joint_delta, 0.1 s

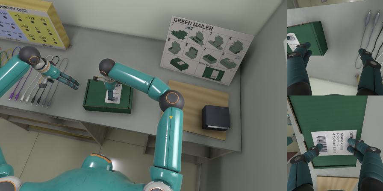R joints 102 35 -78 78 93 -85 68, 532 -27 929, 2 2 -100, 100 -7 2, 63, tips 0 -41 145, 12 39 146, -12 40 146. L joints 84 60 -50 87 94 -94 -60, 539 209 993, 2 -21 -98, 26 95 -19, 125, tips 0 72 146, 12 -70 147, -12 -70 147. Torso joints 460. Base. Camera 84 -167 1855, 42 -2 -91, 1 -100 3

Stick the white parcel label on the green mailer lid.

R529518505511532478499502t500499500i500502500m500501501 L501502501503501500502499t500500500i500501500m500501500 B500500500
